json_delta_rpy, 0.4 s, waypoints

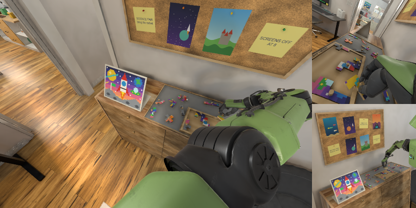R 138 -651 78, 2 15 -99, 95 31 7, 5, tips 15 37 124, 23 59 125, 7 55 125, -10 40 63. Base. Head -40 52. Camera 109 -49 708, 47 -39 -79, -64 -77 0

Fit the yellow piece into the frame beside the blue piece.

{"arm": {"position": {"x": -0.4, "y": 0.1, "z": 0.0}, "grip": 0.02, "thumb": {"thumb_x": 0.0, "thumb_y": 2.4, "thumb_z": -0.7}, "index": {"index_x": 0.4, "index_y": -1.7, "index_z": -0.6}, "middle": {"middle_x": -0.1, "middle_y": -1.2, "middle_z": -0.7}, "ring": {"ring_x": 0.0, "ring_y": 0.0, "ring_z": -0.1}}, "base": {"forward": -66.6, "left": -6.4, "turn_left": 11.8}}
